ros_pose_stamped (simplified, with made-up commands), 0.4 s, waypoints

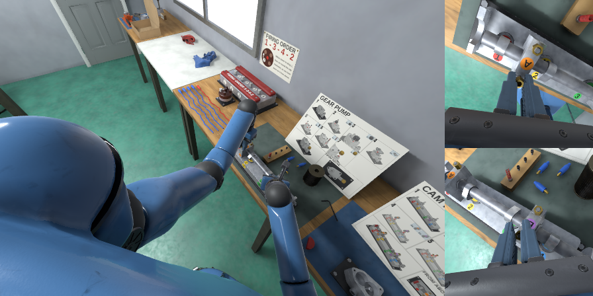R 553 71 133, 67 19 -71, 27 -96 -1, 12. L 648 258 130, 0 0 -100, -17 -99 0, 12. Base. Camera 95 39 846, 54 32 -78, 51 -86 0
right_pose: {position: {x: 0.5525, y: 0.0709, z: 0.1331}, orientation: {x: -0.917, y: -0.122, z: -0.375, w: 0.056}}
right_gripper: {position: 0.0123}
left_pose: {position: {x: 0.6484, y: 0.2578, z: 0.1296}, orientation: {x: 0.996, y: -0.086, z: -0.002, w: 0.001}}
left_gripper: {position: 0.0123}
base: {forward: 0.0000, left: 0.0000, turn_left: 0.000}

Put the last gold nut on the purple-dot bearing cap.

right_pose: {position: {x: 0.5525, y: 0.0709, z: 0.1291}, orientation: {x: -0.916, y: -0.118, z: -0.380, w: 0.051}}
right_gripper: {position: 0.0000}
left_pose: {position: {x: 0.6484, y: 0.2578, z: 0.1236}, orientation: {x: 0.996, y: -0.086, z: 0.002, w: -0.002}}
left_gripper: {position: 0.0000}
base: {forward: 0.0001, left: 0.0001, turn_left: 0.000}
